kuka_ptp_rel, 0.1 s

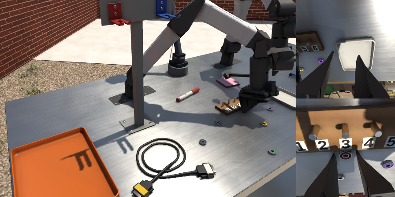R joints 40 39 76 54 99 33, 404 -18 814, 25 1 -97, -9 100 -2, 36. L joints 23 5 107 52 90 -1, 354 177 884, 25 -11 -96, 41 91 0, 42. Camera 765 -709 1276, -70 49 -52, 57 82 0

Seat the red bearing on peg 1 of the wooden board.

R: PTP_REL {A1 0.00, A2 0.00, A3 0.01, A4 -0.12, A5 0.00, A6 0.00}
R: GRIP(11.1)
